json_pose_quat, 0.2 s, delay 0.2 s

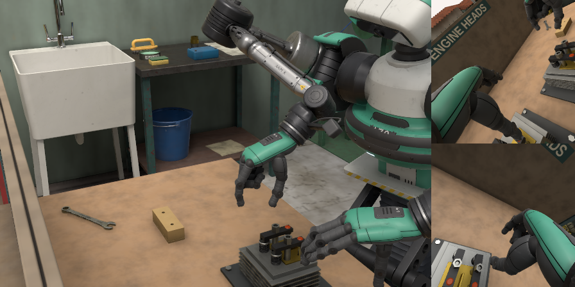R 460 -49 966, 19 2 -98, 89 -43 16, 32, tips 15 15 124, 15 79 125, 6 44 74, -10 41 66, -22 39 59. L 503 189 965, 24 -26 -94, -57 75 -35, 96, tips 15 12 123, 21 -106 124, 4 -106 125, -13 -107 122, -28 -104 102. Base. Camera 1060 577 1441, -58 -72 -38, -78 63 -2
{"right": {"position": [0.460, -0.049, 0.966], "rotation": [0.042, 0.840, 0.534, 0.085], "gripper": 0.032, "thumb": [0.015, 0.015, 0.124], "index": [0.015, 0.079, 0.125], "middle": [0.006, 0.044, 0.074], "ring": [-0.010, 0.041, 0.066], "little": [-0.022, 0.039, 0.059]}, "left": {"position": [0.503, 0.189, 0.965], "rotation": [0.073, -0.317, 0.931, -0.162], "gripper": 0.096, "thumb": [0.015, 0.012, 0.123], "index": [0.021, -0.106, 0.124], "middle": [0.004, -0.106, 0.125], "ring": [-0.013, -0.107, 0.122], "little": [-0.028, -0.104, 0.102]}, "base": [0.000, 0.000, 0.000]}

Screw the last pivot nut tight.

{"right": {"position": [0.476, -0.122, 0.982], "rotation": [0.083, 0.766, 0.614, 0.171], "thumb": [0.015, 0.014, 0.124], "little": [-0.021, 0.039, 0.059]}, "left": {"rotation": [0.073, -0.317, 0.932, -0.162]}}
